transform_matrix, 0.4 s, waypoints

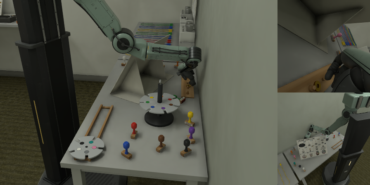R 489 441 55, 20 34 -92, -80 60 4, 22, tips 22 27 129, 22 85 131, 8 52 90, -13 48 80. Base. Camera 962 -879 728, -46 75 -47, 86 52 0
matrix: -0.568 -0.797 0.205 0.489 -0.725 0.602 0.335 0.441 -0.391 0.042 -0.920 0.055; gripper: 0.022; thumb: 0.022 0.027 0.129; index: 0.022 0.085 0.131; middle: 0.008 0.052 0.090; ring: -0.013 0.048 0.080
base: 0.000 0.000 0.000

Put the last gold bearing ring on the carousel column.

matrix: -0.489 -0.838 0.243 0.479 -0.745 0.546 0.384 0.473 -0.454 0.006 -0.891 0.043; index: 0.023 0.086 0.131
